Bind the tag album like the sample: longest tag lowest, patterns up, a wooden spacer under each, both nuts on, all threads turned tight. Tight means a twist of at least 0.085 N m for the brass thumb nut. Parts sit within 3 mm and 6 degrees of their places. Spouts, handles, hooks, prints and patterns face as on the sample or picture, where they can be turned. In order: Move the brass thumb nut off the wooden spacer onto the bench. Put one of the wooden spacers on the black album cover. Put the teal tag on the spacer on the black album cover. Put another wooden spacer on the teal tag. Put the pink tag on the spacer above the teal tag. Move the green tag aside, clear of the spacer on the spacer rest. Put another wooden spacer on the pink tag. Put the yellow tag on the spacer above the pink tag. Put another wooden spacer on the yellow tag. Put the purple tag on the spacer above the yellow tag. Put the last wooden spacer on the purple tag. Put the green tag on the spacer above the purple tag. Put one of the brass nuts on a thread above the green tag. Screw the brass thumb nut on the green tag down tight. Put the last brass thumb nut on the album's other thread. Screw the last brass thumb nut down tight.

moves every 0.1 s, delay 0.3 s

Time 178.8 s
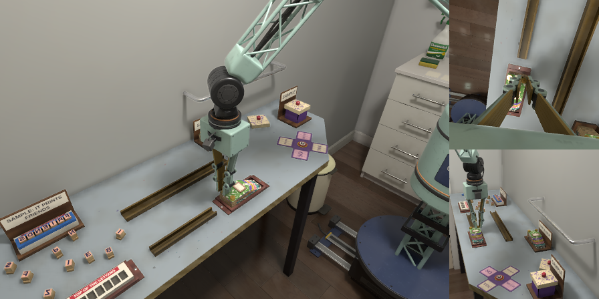C536 R500668423500600500433500574014e581498435

R500500500499541500500
R500500500499541500500
R500500500500542501500
R500500500500542500500
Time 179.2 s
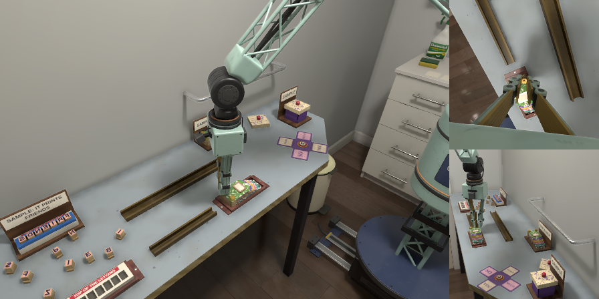C536 R500668423500600500495500600014e581498435

R500500499500541500500
R500500500499541500500
R500500500499541501500
R500500500499542501500
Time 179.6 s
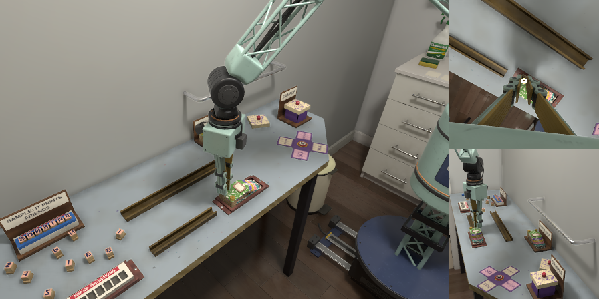C536 R500668423500600500554500584014e581498435

R500500500500542500500
R500501500500542500500
R500500500500541500500
R500500500499541501500
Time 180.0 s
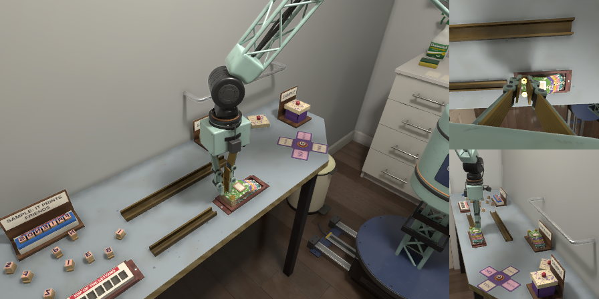C536 R500668423500600500592500538014e581498435

R500500500499541501500
R500500500499542500500
R500500500500542500500
R500500500500542500500
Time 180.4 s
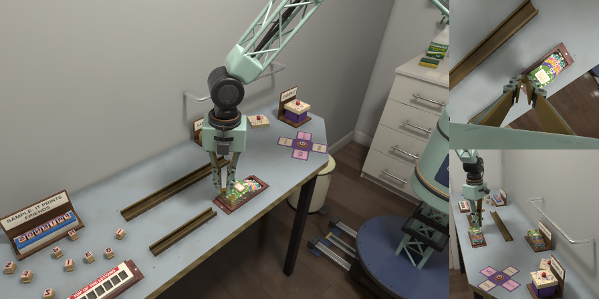C536 R500668423499600500598501478014e581498435

R500500499500541501500
R500500500500541501500
R500500500499540500500
R500500500499528500500
